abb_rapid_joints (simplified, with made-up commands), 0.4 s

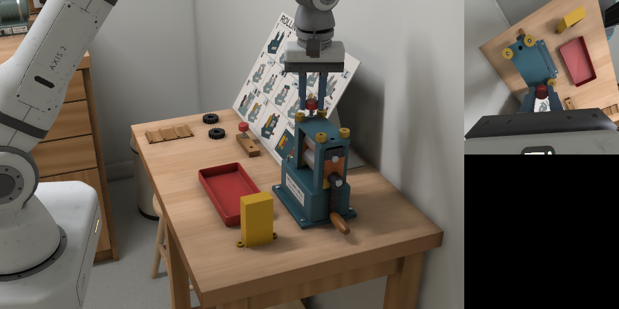R joints -24 32 84 0 65 121, 602 239 1073, 0 0 -100, -99 12 0, 24. Torso joints 528. Base. Camera 396 -794 1551, 4 87 -49, 100 -6 -3
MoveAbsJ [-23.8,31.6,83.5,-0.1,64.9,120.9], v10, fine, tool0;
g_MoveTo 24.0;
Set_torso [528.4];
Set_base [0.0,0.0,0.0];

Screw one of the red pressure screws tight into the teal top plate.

MoveAbsJ [-23.8,31.6,83.4,-0.1,65.1,153.3], v10, fine, tool0;
g_MoveTo 39.0;
Set_base [0.2,0.0,0.0];
